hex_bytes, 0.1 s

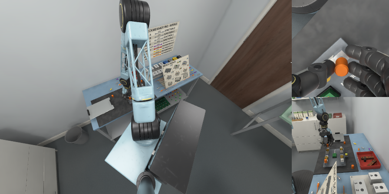R -171 865 595, 0 100 0, -96 0 27, 18, tips 0 -20 175, 30 16 177, 0 21 178, -30 17 177. Base. Camera 968, 0 82 57, 100 0 0

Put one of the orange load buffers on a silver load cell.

7FE7FF8218008007EFFAA800800800800800800800800800800800800800800800
